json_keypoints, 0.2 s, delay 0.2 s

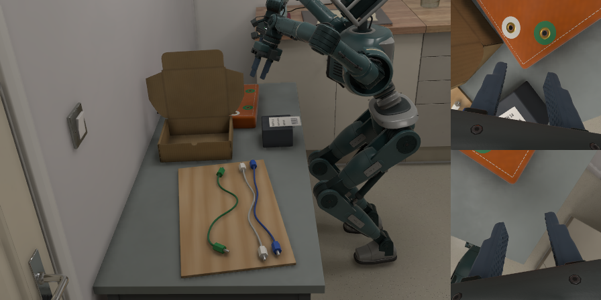R 414 -119 1000, 23 -10 -97, 64 -73 23, 42. L 457 147 996, 40 18 -90, -76 -49 -43, 42. Base. Camera 520 2042 1730, 4 -87 -49, -100 -1 -7
{"right": {"points": [386.9, -107.8, 1116.3, 394.7, -96.8, 993.1, 434.3, -141.8, 1007.0]}, "left": {"points": [408.5, 125.8, 1103.4, 433.3, 132.1, 982.2, 479.9, 162.1, 1009.0]}, "base": [0.0, 0.0, 0.000]}

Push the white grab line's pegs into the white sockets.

{"right": {"points": [387.1, -107.7, 1116.2, 394.8, -96.6, 993.1, 434.4, -141.6, 1006.9]}, "left": {"points": [409.0, 125.7, 1103.4, 433.8, 132.0, 982.2, 480.4, 162.0, 1008.9]}, "base": [1.0, 7.7, 0.008]}
